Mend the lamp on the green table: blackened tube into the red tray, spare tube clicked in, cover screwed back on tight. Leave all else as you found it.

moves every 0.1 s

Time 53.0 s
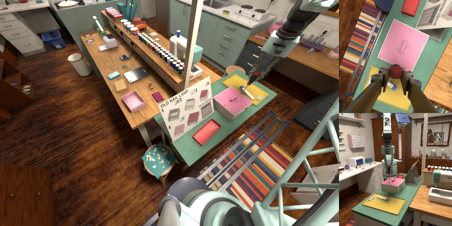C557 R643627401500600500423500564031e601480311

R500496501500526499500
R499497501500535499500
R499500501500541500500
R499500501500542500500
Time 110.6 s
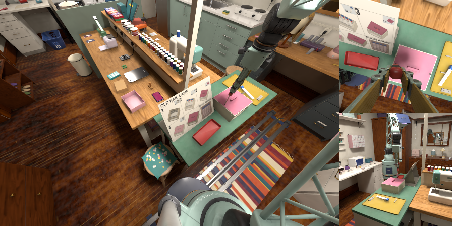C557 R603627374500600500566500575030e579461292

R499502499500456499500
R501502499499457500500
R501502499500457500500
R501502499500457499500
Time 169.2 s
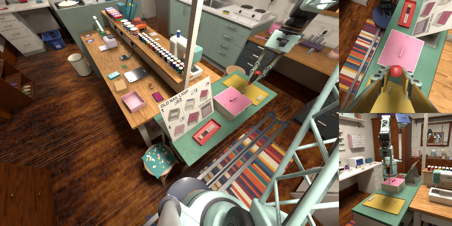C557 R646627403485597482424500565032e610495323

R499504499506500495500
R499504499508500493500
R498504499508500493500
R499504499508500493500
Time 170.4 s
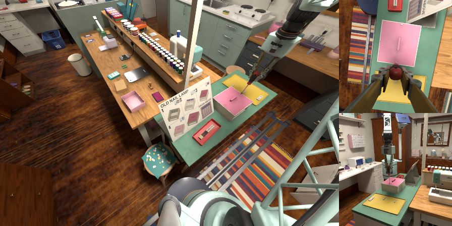C557 R644627401501600500448501585031e600479311

R499504500500543501500
R499504499501543501500
R499504500500542501500
R499504501500542501500
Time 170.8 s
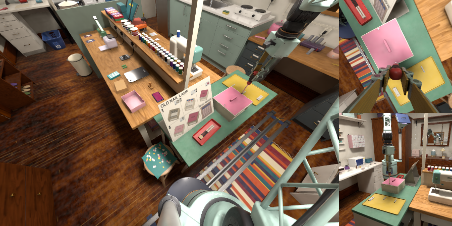C557 R644627401500600500507500600031e601480311

R499504501500542500500
R499503500500543500500
R500503500500543500500
R500503501500543501500
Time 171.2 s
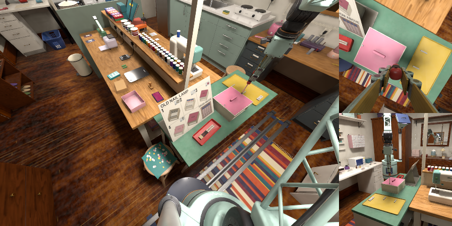C557 R643627401500600500564500577031e601480311

R500503501500543500500
R500503501500542500500
R500503501500542500500
R500503501501543500500
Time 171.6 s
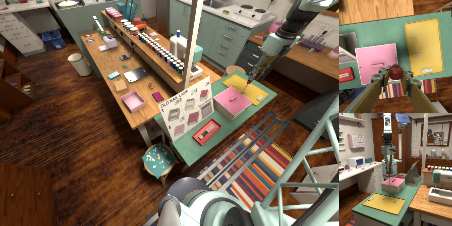C557 R643627402500600499596500526031e601480312

R500503501500543500500
R500503500500542500500
R501503501500542500500
R501503500500543500500
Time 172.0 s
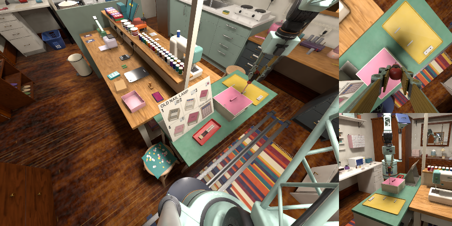C557 R644627402500600500594500466031e601480312

R501503501500543500500
R501503500500543500500
R501503500501543500500
R500503500501543500500
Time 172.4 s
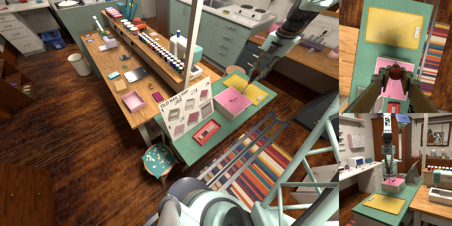C557 R644627402500600500556500417031e601480312

R500503500500542500500
R501503500500542500500
R501503500500543500500
R501503499501543500500
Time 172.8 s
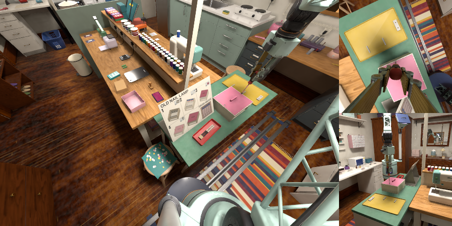C557 R644627402500600499498499400031e601481312

R500503499501543500500
R500503499500542500500
R501503500500542500500
R501503500500543500500
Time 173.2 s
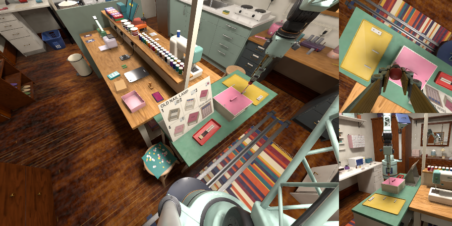C557 R645627402500600499441499419031e601480312

R500503499501543500500
R500503499501542500500
R500503499500543500500
R500503500500543500500
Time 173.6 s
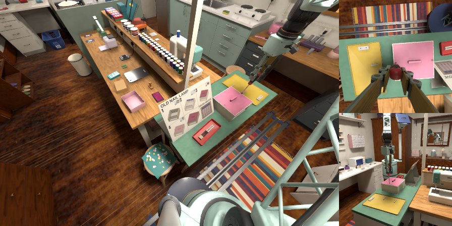C557 R645627401500600499405499469031e601480311

R499503499500543500500
R499503499500542499500
R500503500500533500500
R500503500500517500500
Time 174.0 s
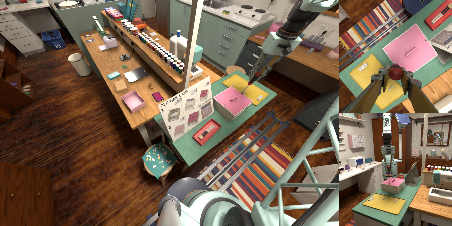C557 R644627401500600500402500520031e601480311

hold
hold
hold
R500499500500494500500
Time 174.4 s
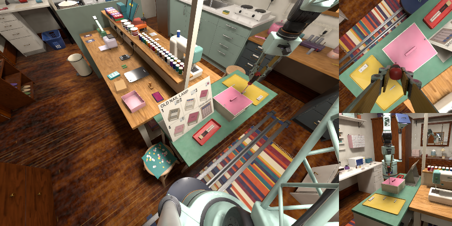C557 R644627401500600500402500520031e601480311

R499496500500485500500
R500493500500473500500
R500491500500464500500
R501493500500460500500
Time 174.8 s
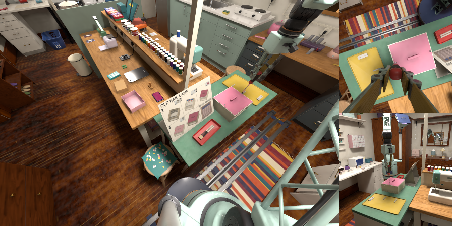C557 R644624401500600500402500478031e601479310

R501495501500460500500
R501498501500460500500
R500499500500459500500
R500499500500459500500
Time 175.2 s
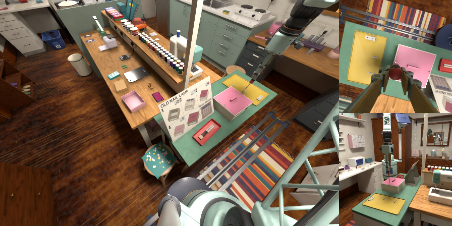C557 R645623401500600500432500427031e601479310

R500498501500459500500
R500498501499459500500
R500498501499459500500
R500499501500459500500
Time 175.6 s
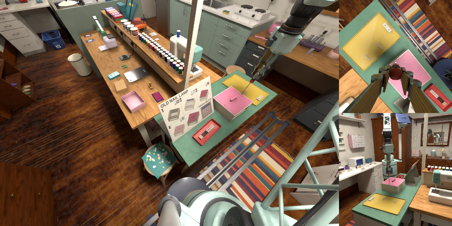C557 R645623402500600499485499401031e600479310

R501498501500459500500
R500498501500459500500
R500498501500459500500
R500499501500459500500
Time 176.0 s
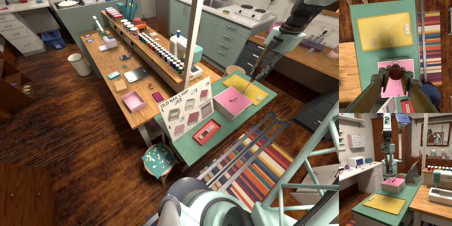C557 R645622402500600500544500410031e600479310

R499498501500459500500
R499498501500459500500
R499498501500459500500
R499499501500459500500
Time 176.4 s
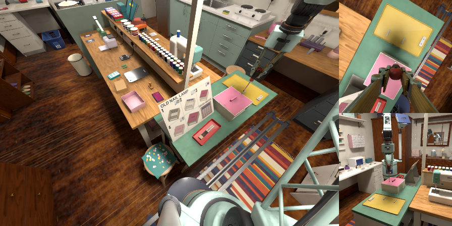C557 R644621403500600500587500451031e600479310

R498498501500459500500
R498498500500458500500
R499498500500458500500
R499499500500458500500
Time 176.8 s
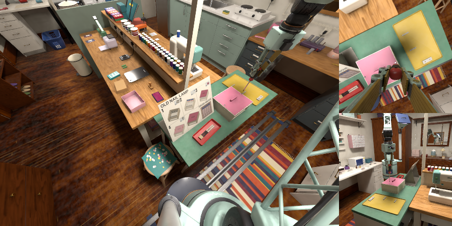C557 R644621403500600500599500511031e600478310

R498498500500458500500
R498498499500458500500
R498498499500459500500
R499499499500459500500
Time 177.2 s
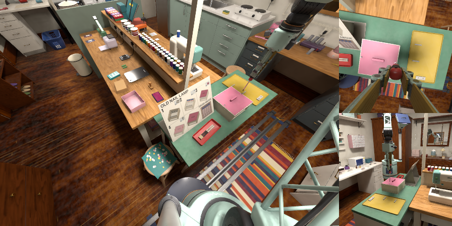C557 R643620402500600500575500566031e599478309

R499499498499459500500
R499498498499459500500
R499498498500459500500
R499498498500460500500
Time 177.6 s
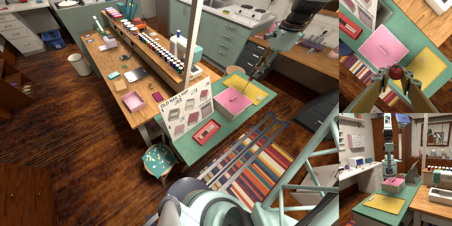C557 R643620402500600500524500597031e599477309

R500499498500474500500
R500499500500490500500
R500500500
hold
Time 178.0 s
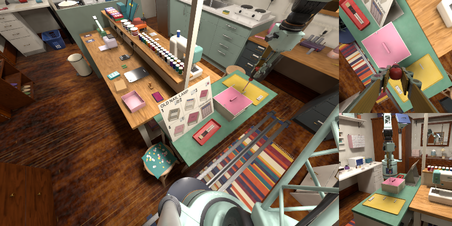C557 R642619401500600500508500600031e599477308

R500501500500500500500
R502506499
R503513499
R503516499
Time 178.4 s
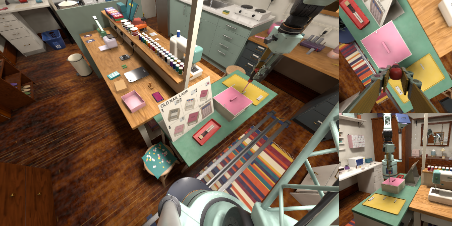C557 R643623401500600500508500600031e599478309

R501513500500499500500
R500508500
R500506500
R500505500
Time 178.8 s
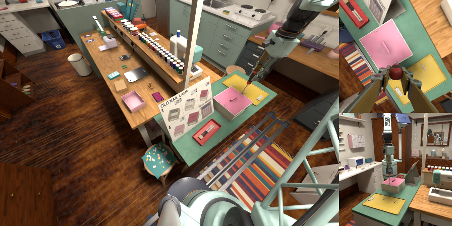C557 R643627401500600500507500600031e600479311

R500504500500502500500
R500503500500516500500
R500503500500532500500
R500503500500541500500
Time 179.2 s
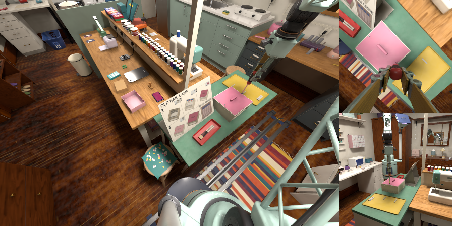C557 R643627401500600500537500593031e601480311

R500503500500543500500
R500503500500543500500
R500503500500543500500
R500503501500543500500
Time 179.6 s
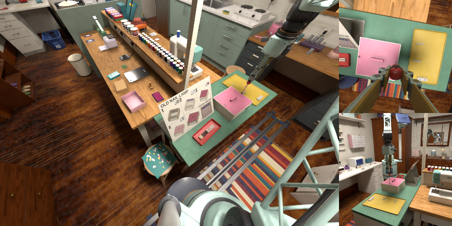C557 R643627402500600500584500554031e601480311

R500503501500543500500
R500503501500543500500
R500503500500543500500
R500503500500543501500
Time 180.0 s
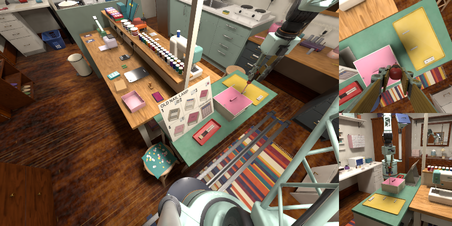C557 R643627402501600500600499495031e600480312

R500503500500542501500
R500503500500542501500
R500503500500543500500
R500503500500543501500
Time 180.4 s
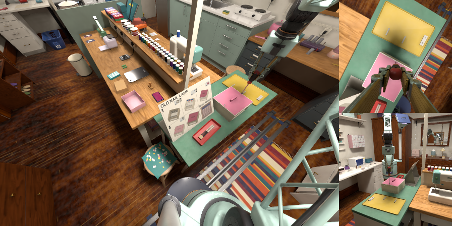C557 R644627402501600500578499438031e600480312

R500503500500543501500
R501503500500543501500
R500503500500543501500
R500503499500543501500
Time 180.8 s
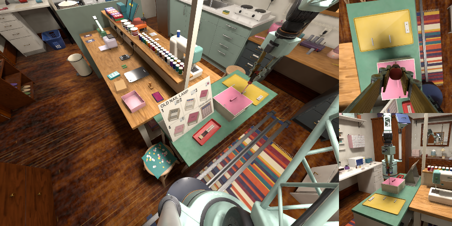C557 R644627402501600500527500404031e601480312

R500503499500543501500
R500503500500543501500
R500503500500543501500
R500503499500543501500
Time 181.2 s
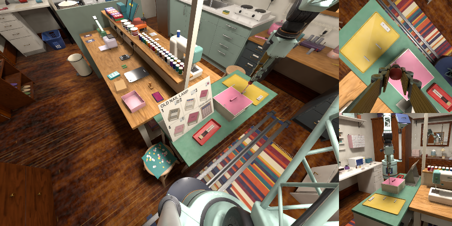C557 R644627402501600500466500406031e601480312

R500503499500543501500
R500503499500543501500
R500503500500543501500
R499503499500543500500
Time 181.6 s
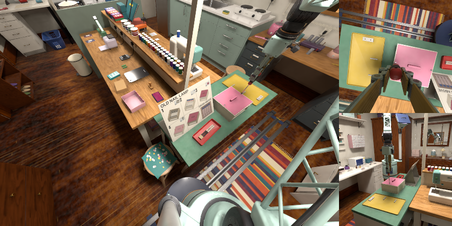C557 R644627402500600500418500443031e601480312

R499503499500543500500
R499503499500543501500
R500503499500543501500
R500503500500542501500
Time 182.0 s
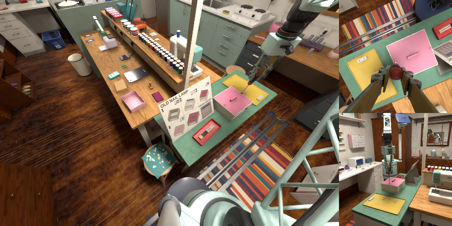C557 R644627401500600500400500502031e601480311

R499503500500530500500
R500503500500514501500
hold
hold
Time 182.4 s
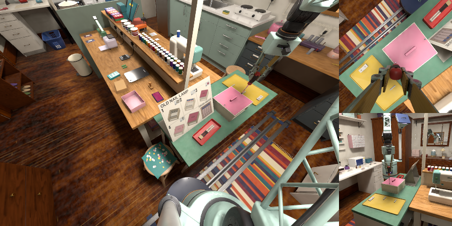C557 R644627401500600500402500521031e601480311

R499499500500493500500
R499496500500485500500
R500496500500473500500
R501497501500464501500
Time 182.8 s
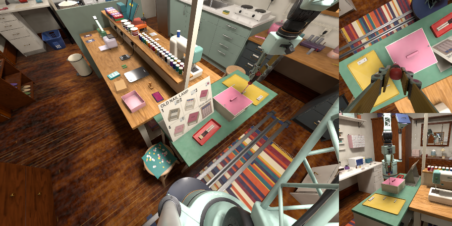C557 R644626401500600500400500493031e601479311

R501500501500460501500
R500500501500460501500
R500500500500459500500
R500499500500459500500
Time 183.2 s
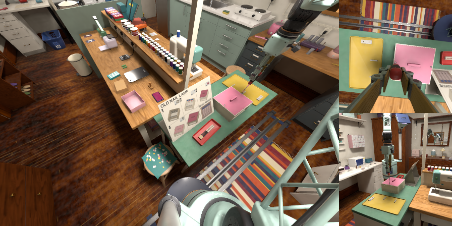C557 R644626401500600500422500438031e601480311

R499500500500459500500
R499500501500459500500
R499500501500459500500
R500499501500459500500
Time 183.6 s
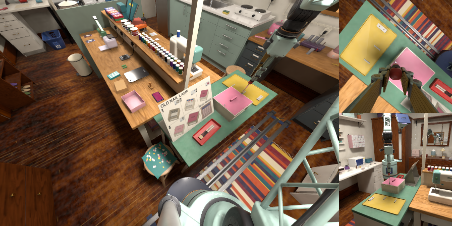C557 R644626402500600500471500404031e601480311

R500500500500459500500
R500500500500459500500
R500500500500459500500
R499499500500459500500
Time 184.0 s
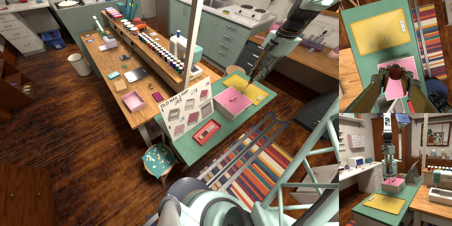C557 R644626402500600500530500405031e601480311

R499500500500459500500
R499500500500459500500
R500500500500459500500
R500499500500459500500
